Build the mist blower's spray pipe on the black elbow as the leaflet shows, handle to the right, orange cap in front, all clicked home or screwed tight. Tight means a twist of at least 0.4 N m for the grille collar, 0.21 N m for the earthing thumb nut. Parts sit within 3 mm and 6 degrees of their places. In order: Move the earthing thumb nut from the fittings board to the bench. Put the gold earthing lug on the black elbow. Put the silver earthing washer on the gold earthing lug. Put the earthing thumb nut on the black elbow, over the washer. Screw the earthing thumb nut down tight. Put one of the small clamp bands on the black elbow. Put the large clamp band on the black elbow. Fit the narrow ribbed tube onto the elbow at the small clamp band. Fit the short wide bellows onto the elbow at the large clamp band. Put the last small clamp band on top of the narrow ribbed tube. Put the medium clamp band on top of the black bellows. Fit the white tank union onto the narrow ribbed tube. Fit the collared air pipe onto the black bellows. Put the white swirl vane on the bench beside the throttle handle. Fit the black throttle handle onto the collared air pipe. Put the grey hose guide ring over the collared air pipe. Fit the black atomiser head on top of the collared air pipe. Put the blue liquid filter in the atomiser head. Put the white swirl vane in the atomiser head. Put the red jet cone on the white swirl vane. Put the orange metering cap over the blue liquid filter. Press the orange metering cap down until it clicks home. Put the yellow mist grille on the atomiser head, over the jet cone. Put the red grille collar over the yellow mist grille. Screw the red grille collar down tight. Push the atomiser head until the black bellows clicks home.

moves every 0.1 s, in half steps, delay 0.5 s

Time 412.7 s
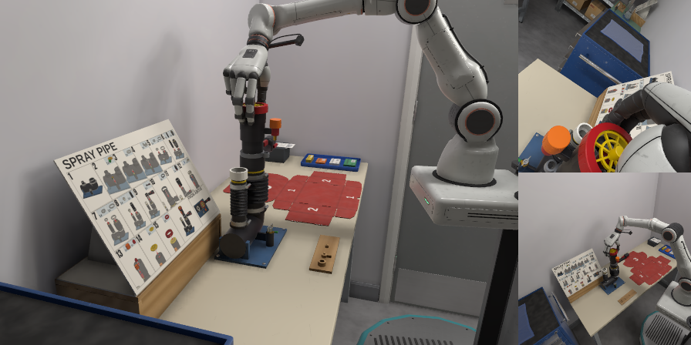C518 R496552536499600500462499407066t525523676i533610678m508611677r485560579l469560572e603479543

hold
R504506501
R504512501501502497500
R504520501
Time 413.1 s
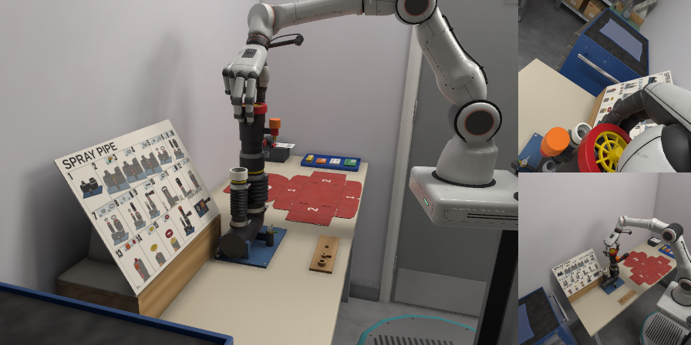C518 R495552536499600499461499408066t524523676i534610678m509611677r485561579l469560572e603479543

R504528501
R505534502
R503542503
R501546502
R501548502
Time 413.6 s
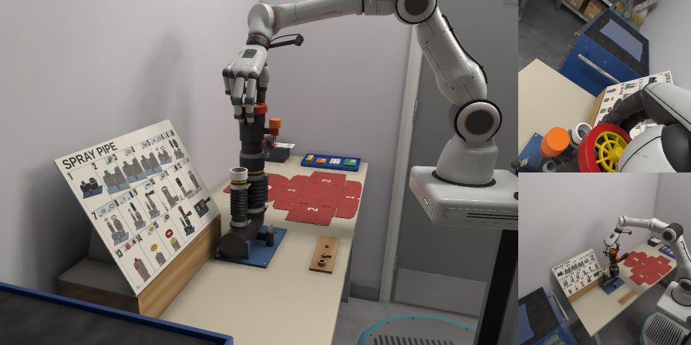C518 R495552536499600500461499408066t524523676i534610678m509611677r485561579l469560572e603479543

R501550502
hold
R501550504
hold
